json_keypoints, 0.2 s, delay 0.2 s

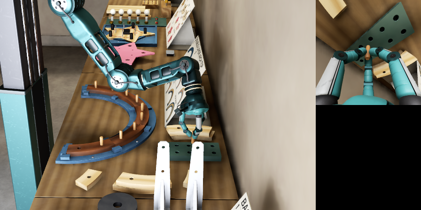R 568 -140 953, 1 0 -100, -45 89 -1, 8, tips 0 -13 152, 9 5 152, -11 6 152. Base. Camera 635 -1575 1788, -12 88 -45, 99 15 2
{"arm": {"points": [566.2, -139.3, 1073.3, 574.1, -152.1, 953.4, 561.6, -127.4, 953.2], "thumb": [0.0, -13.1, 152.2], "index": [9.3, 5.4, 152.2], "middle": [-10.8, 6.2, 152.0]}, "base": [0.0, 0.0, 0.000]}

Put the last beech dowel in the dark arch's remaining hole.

{"arm": {"points": [448.7, -156.3, 1072.8, 451.0, -166.8, 952.9, 447.0, -147.2, 952.7], "thumb": [0.0, -7.5, 149.5], "index": [2.0, 1.3, 147.9], "middle": [-3.5, 2.6, 148.2]}, "base": [-0.1, 0.0, 0.000]}
